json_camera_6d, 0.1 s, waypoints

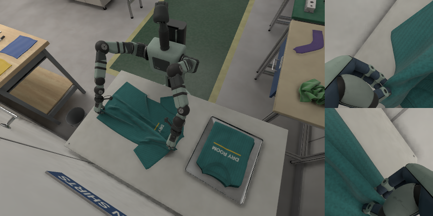R -470 38 1200, 8 47 88, -45 81 -39, 1, tips 13 23 104, 17 36 103, 4 36 104, -11 38 102. L 53 230 972, 8 45 89, 44 -82 38, 0, tips 14 -36 103, 19 -48 105, 5 -48 105, -10 -43 102. Base. Camera 1859, -8 -46 -89
{"right": {"position": [-0.470, 0.038, 1.200], "rotation": [0.892, 0.361, -0.272, -0.446, 0.806, -0.390], "gripper": 0.001, "thumb": [0.013, 0.023, 0.104], "index": [0.017, 0.036, 0.103], "middle": [0.004, 0.036, 0.104], "ring": [-0.011, 0.038, 0.102]}, "left": {"position": [0.053, 0.230, 0.972], "rotation": [-0.895, -0.360, 0.263, 0.439, -0.815, 0.377], "gripper": 0.000, "thumb": [0.014, -0.036, 0.103], "index": [0.019, -0.048, 0.105], "middle": [0.005, -0.048, 0.105], "ring": [-0.010, -0.043, 0.102]}, "base": [0.000, 0.000, 0.000]}

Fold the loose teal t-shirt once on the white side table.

{"right": {"position": [-0.481, 0.024, 1.150], "rotation": [0.895, 0.359, -0.263, -0.439, 0.813, -0.383], "gripper": 0.000, "thumb": [0.018, 0.059, 0.086], "index": [0.014, 0.017, 0.092], "middle": [0.004, 0.028, 0.098], "ring": [-0.011, 0.038, 0.102]}, "left": {"position": [0.050, 0.228, 0.958], "rotation": [-0.895, -0.360, 0.263, 0.439, -0.813, 0.382], "gripper": 0.000, "thumb": [0.018, -0.066, 0.083], "index": [0.017, -0.029, 0.096], "middle": [0.004, -0.038, 0.100], "ring": [-0.010, -0.043, 0.102]}, "base": [0.000, 0.000, 0.000]}
